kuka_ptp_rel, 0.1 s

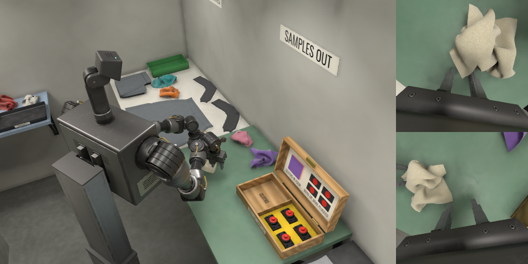R joints 23 -7 -30 80 49 -92 -30, 552 -93 70, 20 4 -98, 21 -98 0, 41. L joints 45 -7 -5 29 -29 -70 -50, 628 81 14, 1 -21 -98, -100 -5 0, 33. Torso joints 926. Base. Camera -523 -954 1376, 59 53 -61, 61 -79 -9

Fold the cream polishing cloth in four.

L: PTP_REL {A1 0.12, A2 -0.07, A3 -0.06, A4 -0.23, A5 0.15, A6 0.12, A7 -0.07}
